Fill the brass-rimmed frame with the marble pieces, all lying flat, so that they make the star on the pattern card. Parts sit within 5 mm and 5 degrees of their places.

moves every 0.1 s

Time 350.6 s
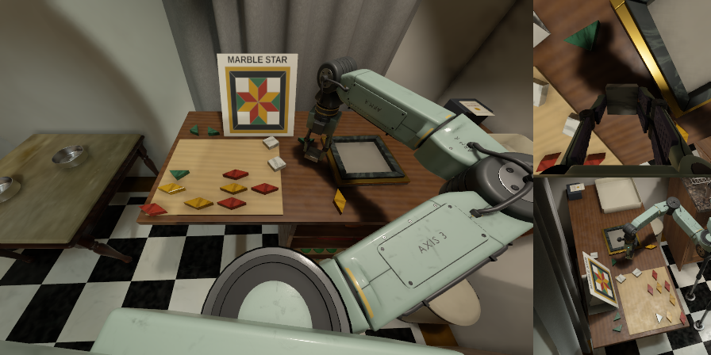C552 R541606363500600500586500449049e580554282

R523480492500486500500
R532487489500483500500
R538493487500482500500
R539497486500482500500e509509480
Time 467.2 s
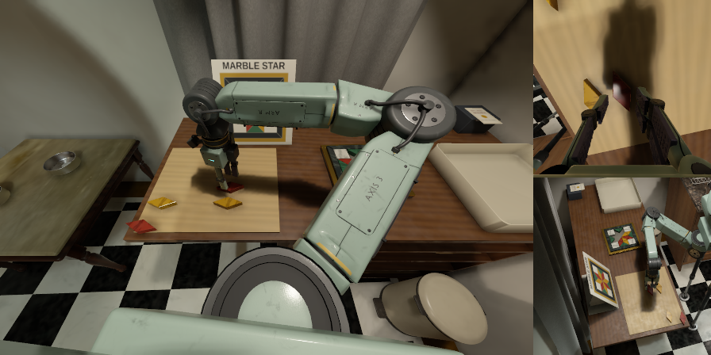C552 R468608333500600500529500596044e556546312

R500501500
hold
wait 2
R500507500
R500514500
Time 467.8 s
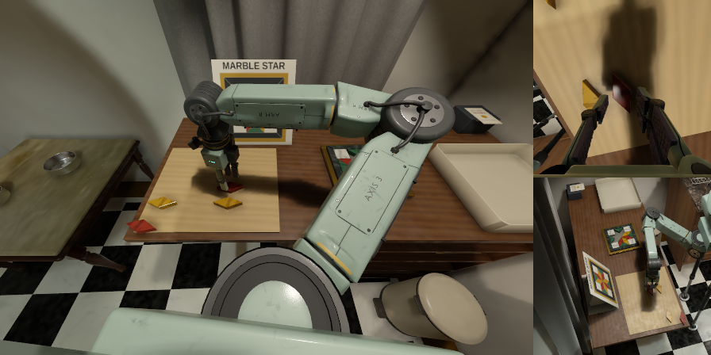C552 R468610333500600500529500596044e556546312

R500516500
R500514500
R501509500
R501505500
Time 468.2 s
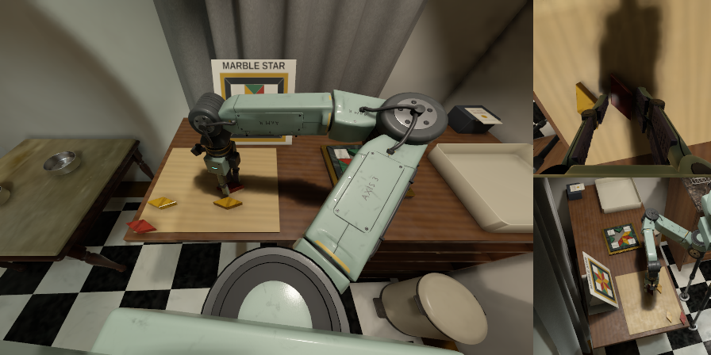C552 R468615333500600500529500596044e556549313

R500502500
hold
hold
R500500500500500500460
R500500500500500500460
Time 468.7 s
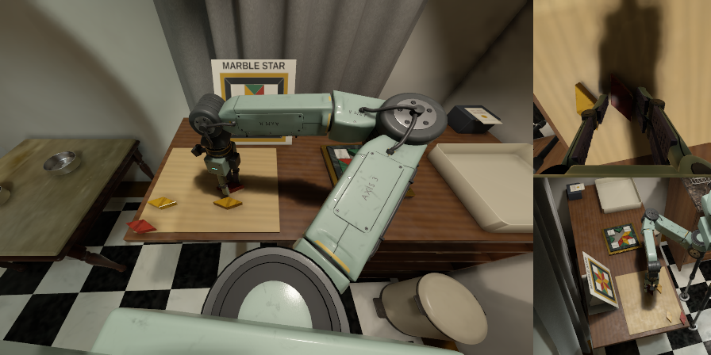C552 R468616333500600500529500596044e556549313

R500500500500500500460
R500500500500500500460
hold
hold
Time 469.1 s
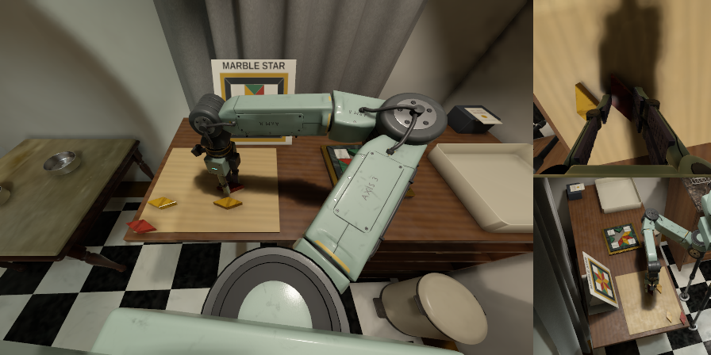C552 R468616333500600500529500596034e556549313

R500499500
R500494500
R500488500
R500485500
